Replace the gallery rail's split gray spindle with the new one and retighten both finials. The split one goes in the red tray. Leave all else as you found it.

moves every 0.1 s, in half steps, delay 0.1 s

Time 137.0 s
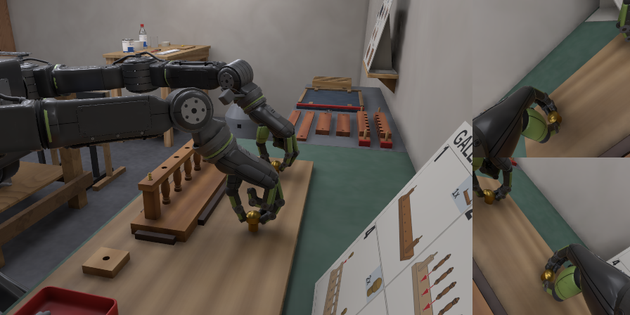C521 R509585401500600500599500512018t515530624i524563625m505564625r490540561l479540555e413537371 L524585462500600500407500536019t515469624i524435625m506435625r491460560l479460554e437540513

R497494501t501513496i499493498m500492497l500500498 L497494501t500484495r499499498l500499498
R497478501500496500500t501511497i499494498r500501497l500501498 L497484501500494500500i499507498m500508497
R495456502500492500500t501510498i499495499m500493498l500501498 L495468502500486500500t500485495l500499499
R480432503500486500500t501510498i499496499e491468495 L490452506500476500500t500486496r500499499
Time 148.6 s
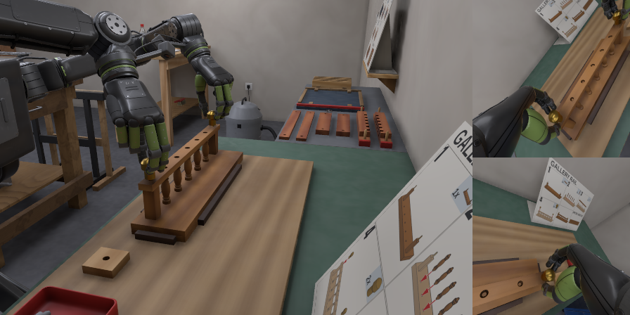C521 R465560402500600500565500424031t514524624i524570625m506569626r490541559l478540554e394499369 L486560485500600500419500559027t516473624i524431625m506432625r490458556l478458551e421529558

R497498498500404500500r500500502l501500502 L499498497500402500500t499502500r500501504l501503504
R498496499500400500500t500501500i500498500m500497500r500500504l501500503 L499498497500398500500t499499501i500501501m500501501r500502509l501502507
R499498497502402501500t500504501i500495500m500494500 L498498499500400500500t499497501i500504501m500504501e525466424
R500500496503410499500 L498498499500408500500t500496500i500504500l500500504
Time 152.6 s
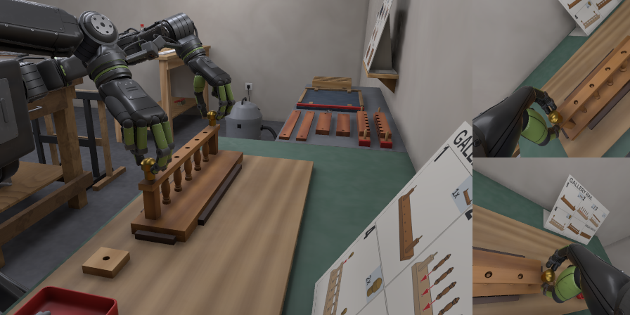C521 R465560402499600499583500444031t514524624i524569626m506570626r490540562l479539557e390500363 L486561485500600500408500539028t513475624i524431625m506432624r490458557l478459552e422527557

R497498498503398499500t501505500i500494500m500494500r500500503l500500502 L498496499500398500500t501496501i499504501m500503501r500502508l501502508
R498498496503404499500i500494500 L498496499500404500500t501496501l501502507
R499498497500414500500t500505500i500494500m500494500 L498498499500416500500e521476427
R500498500500436500500t500506499i499497499m500497499e505552475 L497498501500438500500t501497499i500502499m500501499
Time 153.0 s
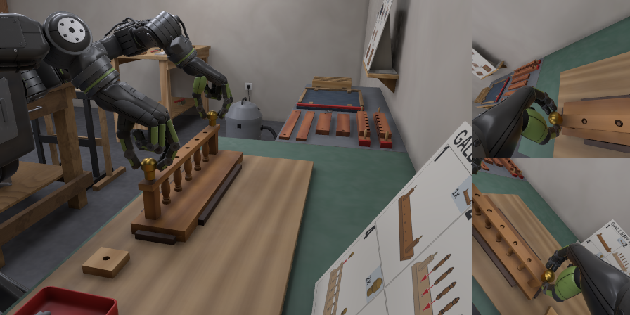C521 R465560402500600499599500515024t515527624i524566626m507566626r490541566l478539559e383511348 L486560484500600499406500466025t514474625i524434626m506434625r490460564l479461558e426519544

R500498500501462498500t502522493i498490497m499490496r500500498l501500498 L496498502502464501500t502486496i499506498m500505498r500499498l500500499
R498498499500492500500t503534485i498484494m499485492r500500497 L498498503502492501500t503477492i499511496m500509496r500500497l501500497
R499498502500518500500t502531488i498486495m499487494l501500497 L498500503500516500500t503472489i498514495m500512495
R499498502500548500500t501527489r500500497 L498498503500544500500t503471488i498515494m499512494r500500497l501499497
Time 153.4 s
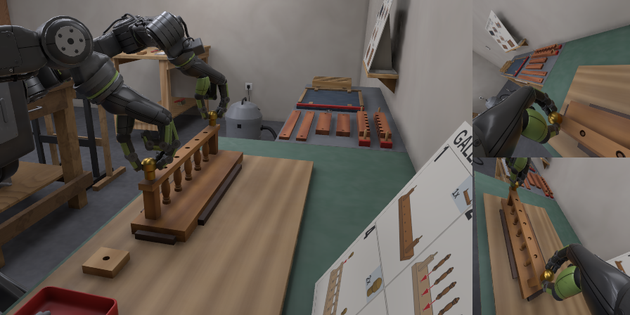C521 R465561402500600500589500545020t517529624i523564625m506563625r490540565l479539559e384518344 L486560484500600500420500440021t515471624i524436625m506436625r490460565l479461559e428517537

R499498502500574500500t500524492i498488496m500489496r500500497l501500498 L498498503499570502500t503470488i497516494m499513494r500500497l501499497
R501498503500592500500t500518494i499491497m500492497l501500498 L501498503499588502500t503471489m499513495
R501498503500602500500t499511497i499494499m500495499r500500497l500500498e530444561 L501498503500600500500t502474490i498515495m500511496r500500497l500500498e474530570
R499498502500602500500t500510497i499495499m500495498l500500498 L498498503501602498500t502475491i498514496l500500498
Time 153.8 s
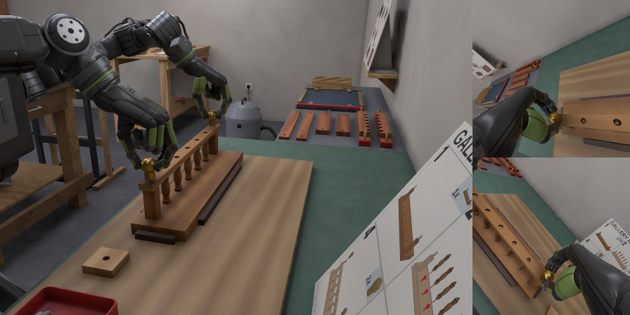C521 R465561402500600500600500495019t515530624i524563625m506563625r491540561l480539555e385511349 L486560484499600500401499484018t515470624i523436625m505437624r490460561l479460555e425521548

R500498500500598500500i499496499m500495498r500500497l500500498 L498498503500600500500t501477492i499512496m501509497r500499497l500500498
R500500500499596502500t501509498m500496498l500501498e545470583 L499500502500598500500t500481494i498511497m500508497l500499498
R497500501501596503500t502509498i499497499r499501498l500501498 L499500502498596499500t500484495i499509498m500506498
R497500501502598501500t503512497i499496499m500495498e545488587 L499500502498598499500t499486496i498508498r499499499
